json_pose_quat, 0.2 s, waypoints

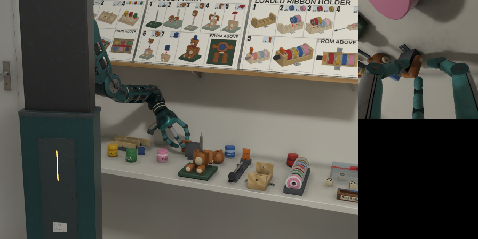R 344 -363 57, 5 -55 -83, 99 14 -3, 40, tips 0 -28 152, 25 14 152, -25 14 153. Base. Camera -1573 -461 641, 97 6 -24, 6 -100 2
{"arm": {"position": [0.344, -0.363, 0.057], "rotation": [0.207, 0.624, 0.726, -0.202], "gripper": 0.040, "thumb": [0.000, -0.028, 0.152], "index": [0.025, 0.014, 0.152], "middle": [-0.025, 0.014, 0.153]}, "base": [0.000, 0.000, 0.000]}

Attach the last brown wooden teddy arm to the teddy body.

{"arm": {"position": [0.344, -0.363, 0.053], "rotation": [0.208, 0.625, 0.725, -0.201], "middle": [-0.025, 0.015, 0.153]}, "base": [-0.001, 0.000, 0.001]}
